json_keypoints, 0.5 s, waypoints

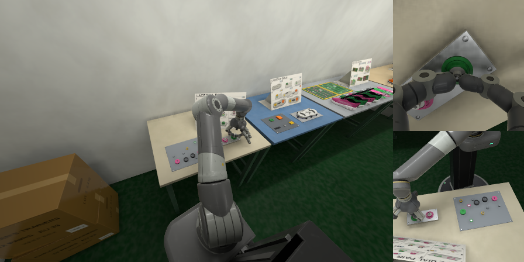R 466 -507 34, 0 0 -100, -79 -62 0, 3, tips 0 -16 158, 30 115 165, 0 11 160, -30 114 165. Camera 10 114 777, 62 -37 -70, -52 -86 0
{"arm": {"points": [465.8, -506.6, 153.9, 474.7, -499.5, 33.9, 456.7, -513.7, 33.9], "thumb": [0.0, -15.6, 158.3], "index": [30.3, 114.7, 165.2], "middle": [0.0, 10.7, 160.2], "ring": [-30.3, 114.5, 164.9]}}

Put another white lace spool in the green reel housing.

{"arm": {"points": [465.8, -506.5, 154.1, 476.8, -498.0, 34.1, 454.8, -515.3, 34.1], "thumb": [0.0, -18.6, 158.1], "index": [30.3, 114.8, 165.2], "middle": [0.0, 13.8, 160.2], "ring": [-30.3, 114.2, 165.1]}}
